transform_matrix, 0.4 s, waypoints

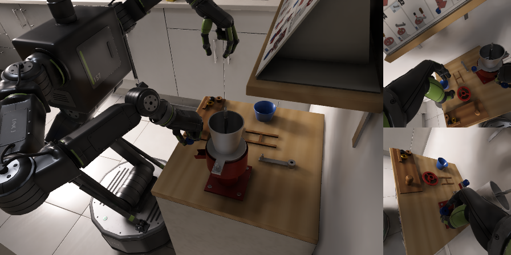R 427 -103 132, 0 1 -100, 71 70 0, 10, tips 15 30 124, 16 65 125, 7 45 62, -10 43 56, -22 42 51. L 462 85 323, 0 -18 -98, -100 -1 1, 35, tips 15 -21 124, 24 -72 125, 6 -72 125, -10 -40 66, -21 -39 59. Base. Camera 687 -588 686, -34 66 -68, 92 37 -10
right matrix: -0.700 0.714 -0.003 0.427 0.714 0.700 0.007 -0.103 0.007 0.003 -1.000 0.132; gripper: 0.010; thumb: 0.015 0.030 0.124; index: 0.016 0.065 0.125; middle: 0.007 0.045 0.062; ring: -0.010 0.043 0.056; little: -0.022 0.042 0.051
left matrix: 0.014 -1.000 -0.005 0.462 -0.984 -0.013 -0.176 0.085 0.176 0.007 -0.984 0.323; gripper: 0.035; thumb: 0.015 -0.021 0.124; index: 0.024 -0.072 0.125; middle: 0.006 -0.072 0.125; ring: -0.010 -0.040 0.066; little: -0.021 -0.039 0.059
base: 0.000 0.000 0.000

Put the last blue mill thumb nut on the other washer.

right matrix: -0.570 0.822 -0.007 0.482 0.822 0.570 0.006 -0.198 0.009 -0.003 -1.000 0.187; gripper: 0.000; thumb: 0.016 0.038 0.122; index: 0.017 0.056 0.123; ring: -0.010 0.044 0.055; little: -0.021 0.041 0.051
left matrix: 0.014 -1.000 -0.005 0.461 -0.984 -0.013 -0.176 0.085 0.175 0.007 -0.984 0.323
